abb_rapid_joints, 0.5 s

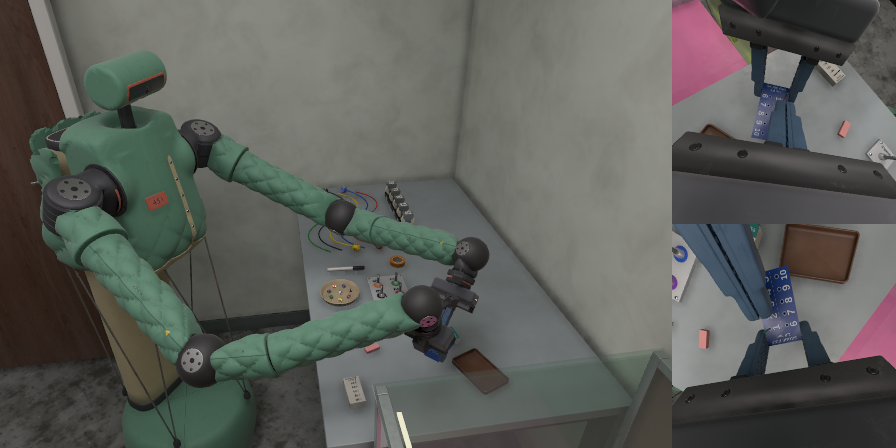R joints 62 15 -45 66 -118 92 -42, 1004 -46 121, 9 35 -93, 98 -22 1, 40. L joints 64 11 -41 55 -94 91 -71, 1000 -3 154, -15 -69 -71, -98 22 0, 0. Torso joints 689. Camera 1194 -897 988, -40 76 -51, 89 45 -3
T_ROB_R: MoveAbsJ [62.4,15.0,-45.1,65.6,-117.6,91.7,-42.1], vmax, fine, tool0;
T_ROB_R: g_MoveTo 39.5;
T_ROB_L: MoveAbsJ [64.1,11.4,-41.0,54.8,-93.8,91.4,-71.0], vmax, fine, tool0;
T_ROB_L: g_MoveTo 0.3;
Set_torso [689.1];

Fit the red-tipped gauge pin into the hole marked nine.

T_ROB_R: MoveAbsJ [62.5,15.0,-45.1,65.6,-117.6,91.6,-42.2], vmax, fine, tool0;
T_ROB_R: g_MoveTo 29.6;
T_ROB_L: MoveAbsJ [64.5,11.5,-40.9,55.1,-93.6,91.7,-70.5], vmax, fine, tool0;
T_ROB_L: g_MoveTo 0.0;
